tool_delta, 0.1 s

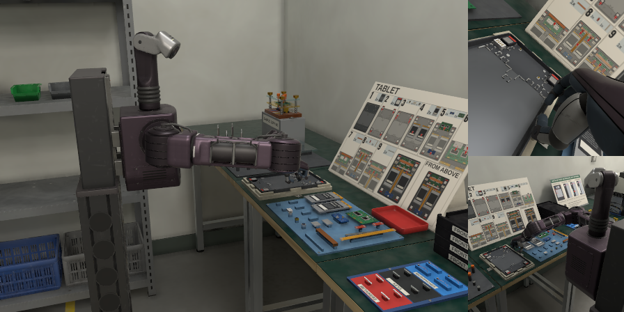R 198 533 1468, 2 99 14, 90 -8 43, 8, tips 14 25 90, 15 54 92, 5 37 62, -8 34 55, -18 32 49. Base. Camera 565, -1 28 96, 100 2 0

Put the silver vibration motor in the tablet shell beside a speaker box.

R457467493504499491501t500499500i500500500m500500500r500499500l500500500 B500500500
